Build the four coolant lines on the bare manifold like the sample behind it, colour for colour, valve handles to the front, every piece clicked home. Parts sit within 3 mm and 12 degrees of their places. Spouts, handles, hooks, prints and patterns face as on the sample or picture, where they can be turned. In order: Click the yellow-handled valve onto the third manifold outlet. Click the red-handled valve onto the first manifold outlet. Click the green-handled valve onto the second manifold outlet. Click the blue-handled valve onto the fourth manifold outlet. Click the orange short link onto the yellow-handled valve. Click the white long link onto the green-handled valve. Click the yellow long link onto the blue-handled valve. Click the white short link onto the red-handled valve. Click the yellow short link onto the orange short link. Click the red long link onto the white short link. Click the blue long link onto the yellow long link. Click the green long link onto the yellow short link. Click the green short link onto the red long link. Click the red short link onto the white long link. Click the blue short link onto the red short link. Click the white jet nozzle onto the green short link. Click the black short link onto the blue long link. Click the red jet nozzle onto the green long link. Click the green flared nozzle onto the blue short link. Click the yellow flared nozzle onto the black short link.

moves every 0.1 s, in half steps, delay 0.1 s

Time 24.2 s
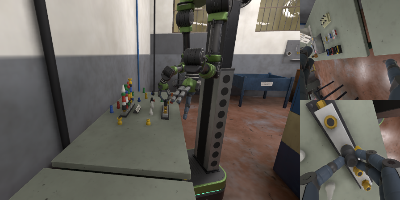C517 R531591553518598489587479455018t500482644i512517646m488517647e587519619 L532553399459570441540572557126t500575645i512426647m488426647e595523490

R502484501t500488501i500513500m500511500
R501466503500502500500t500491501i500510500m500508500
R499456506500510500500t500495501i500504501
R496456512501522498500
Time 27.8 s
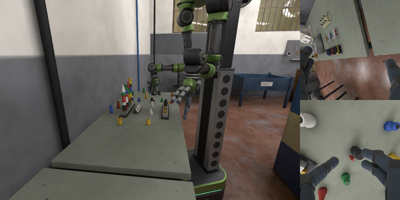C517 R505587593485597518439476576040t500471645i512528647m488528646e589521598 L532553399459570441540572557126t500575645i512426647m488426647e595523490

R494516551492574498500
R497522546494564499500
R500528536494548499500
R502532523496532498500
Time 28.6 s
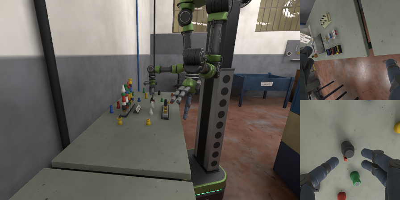C517 R504593603498598517484483597040t500471645i512528647m488528646e586521595 L532553399459570441540572557126t500575645i512426647m488426647e595523490

hold
R500518500t500504500i500495500m500496500
R497536501501500503500
R497544501t500504500i500495500m500496500
R499542502t500504500i500495500m500496500
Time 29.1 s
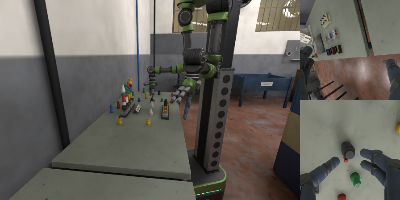C517 R503596603497598517484482597034t500473645i512525647m488525646e585521595 L532553399459570441540572557126t500575645i512426647m488426647e595523490

R502526501t500504500i500495500m500496500
R502514501t500504500i500495500m500496500
Rt500504500i500495500m500496500
R502500501t500504500i500495500m500496500
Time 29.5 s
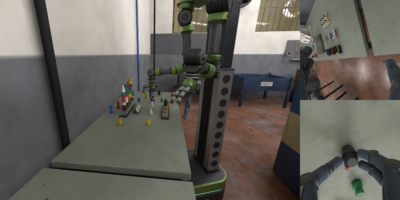C517 R503601603497598518484482597025t500478645i512520647m488521646e584522595 L532553399459570441540571557126t500575645i512426647m488426647e595523490

Rt500504500i500495500m500496500
Rt500504500i500494499m500496500
Rt500499500i500499499m500496500
Rt500501500i500499499m500501500
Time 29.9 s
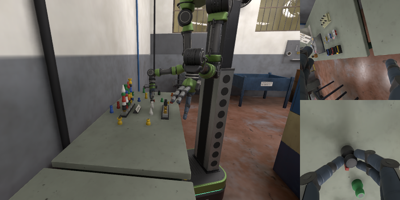C517 R503601603496598518484482597017t500482645i512515647m488517646e584522595 L532553399459570441540572557126t500575645i512426647m488426647e595523490

Rt500510496i500492497m500494498
Rt500519492i500486495m500488495
Ri500485495m500487495
hold
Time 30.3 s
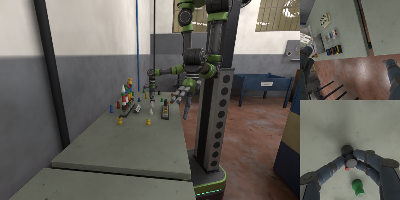C517 R503601603496598518484482597014t500484645i512514646m488516646e585522595 L532553399459570441540572557126t500575645i512426647m488426647e595523490

Rm500487495
hold
R502490501
R503476499
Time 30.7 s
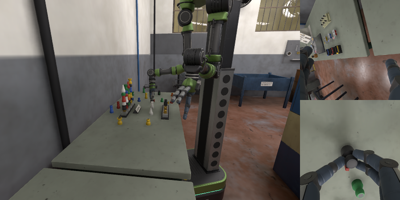C517 R503601603496598518484482597013t500484644i512513646m488516646e585522595 L532553399459570441540572557126t500575645i512426647m488426647e595523490

R502452487
R503428468
R507414438499500497500
R511410409
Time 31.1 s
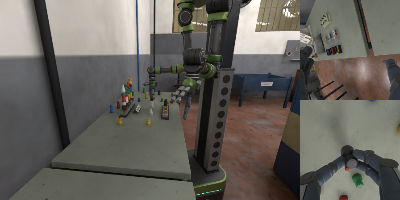C517 R503593600496598518484482597013t500484644i512513646m488515646e586521595 L532553399459570441540572557126t500575645i512426647m488426647e595523490

R517420383t500518492i500485493m500485494
R525434369499498497500t500520491i500483493m500483493
R534452360t500522489i500481491m500482492
R540470356499500497500i500482492
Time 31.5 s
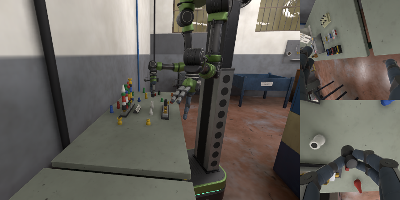C517 R506581581498598518483482597013t500484644i512513646m488515646e590521599 L532553399459570441540572557126t500575645i512426647m488426647e595523490

R545484355
R548494354
R551500353498500499500
R551506353
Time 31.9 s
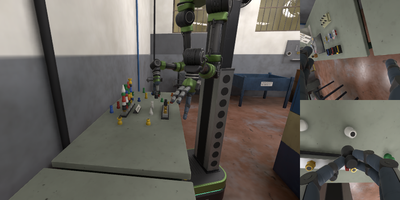C517 R513578557499598519483481597012t500484644i512513646m488515646e587521605 L532553399459570441540572557126t500575645i512426647m488426647e595523490

R552508354499502497500
R552508354
R551510362
R544518374
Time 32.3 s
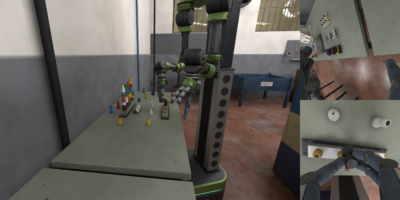C517 R521579534499598519484481597012t500484644i512513646m488515646e578522605 L532554399460570441540571557126t500575645i512426647m488426647e595523490

R536528404
R523534438498500499500
R513532471
R505520489
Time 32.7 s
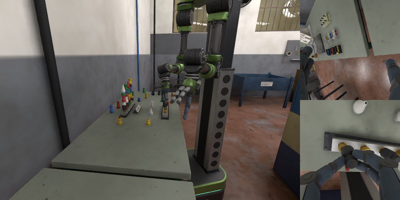C517 R527583518500598519484481597012t500484644i512513646m488515646e571523598 L532554398459570441540571557126t500575645i512426647m488426647e595523490

R503510499498500499500t500516493i500486494m500486494
Rt500514494i500488495m500487495
hold
Rt500515494
